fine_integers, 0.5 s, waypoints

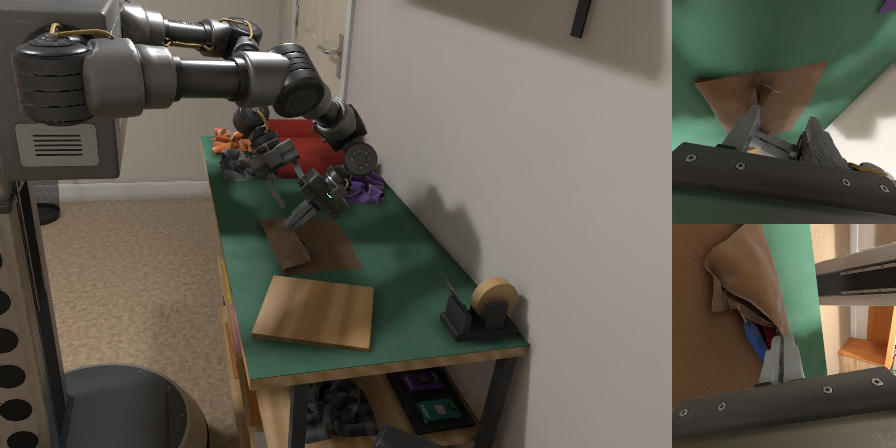R 466 -37 46, -70 2 -72, -72 1 70, 2. L 490 53 73, 43 -48 -76, 87 -2 50, 58. Base. Camera 212 -1134 608, 28 85 -44, 96 -27 8
46579,-3734,4609,17548,-17930,-7293,218,49046,5308,7269,18554,15836,191,5822,0,0,0

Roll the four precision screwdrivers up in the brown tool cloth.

47377,-3773,4092,17761,-18234,-7054,0,49045,5304,7272,18552,15835,188,5822,0,0,1
